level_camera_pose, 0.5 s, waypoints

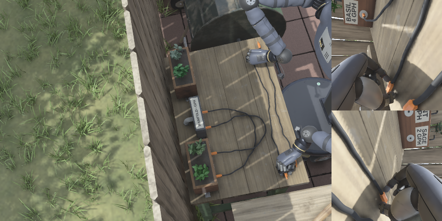R 176 1882 1064, -17 76 62, -98 -6 -19, 10, tips 12 29 123, 15 65 125, 6 44 74, -10 41 66, -22 39 59. L 276 1881 452, 4 76 -65, 99 6 13, 10, tips 12 -29 124, 15 -65 125, 6 -44 74, -10 -40 66, -21 -39 60. Base. Camera 1894, -14 91 39, 99 15 0
R544970516483576562402494481010t500500500i500500500m500500500r500500500l500500500 L569970363504576435599506513010t500500500i500500500m500500500r500500500l500500500 B500500500

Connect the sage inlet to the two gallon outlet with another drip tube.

R544971516484577562402494482004t503503501i500495500r500500499 L569971363504576435599506513004t503496501i500505500l500499500
